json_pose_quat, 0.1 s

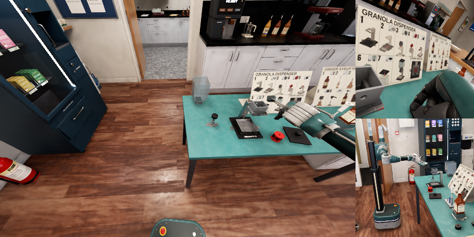R 600 -486 210, 36 -12 -93, 64 -70 33, 8, tips 15 31 125, 15 63 126, 6 44 74, -10 41 66, -21 39 60. Base. Camera 133 0 643, 69 5 -72, 7 -100 0
{"arm": {"position": [0.600, -0.486, 0.210], "rotation": [0.125, 0.909, 0.370, 0.145], "gripper": 0.008, "thumb": [0.015, 0.031, 0.125], "index": [0.015, 0.063, 0.126], "middle": [0.006, 0.044, 0.074], "ring": [-0.010, 0.041, 0.066], "little": [-0.021, 0.039, 0.060]}, "base": [0.000, 0.000, 0.000]}

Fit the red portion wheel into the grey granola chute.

{"arm": {"position": [0.594, -0.498, 0.193], "rotation": [0.152, 0.883, 0.432, 0.099], "gripper": 0.001, "thumb": [0.016, 0.036, 0.123], "index": [0.016, 0.055, 0.124], "middle": [0.006, 0.043, 0.074], "little": [-0.021, 0.040, 0.060]}}
